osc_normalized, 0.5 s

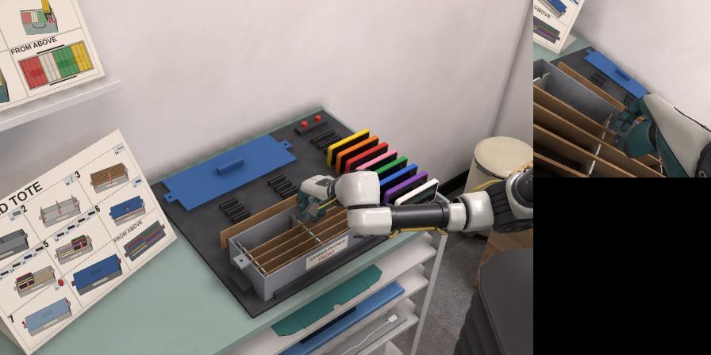R 389 -467 93, 9 -13 -99, 53 -83 16, 9, tips 15 35 124, 24 59 125, 7 59 125, -10 40 61, -22 40 55. Base. Camera 508 535 1106, -1 -75 -67, -100 3 -1

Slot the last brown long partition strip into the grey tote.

[0.129, -0.196, 0.190, 0.029, 0.025, 0.013, 0.81, 0.000, 0.000, 0.000, 0.000, 0.000, 0.000, 0.000, 0.000, 0.000, 0.002, -0.002, 0.018, -0.001, 0.000, 0.008, 0.000, 0.000, 0.000]
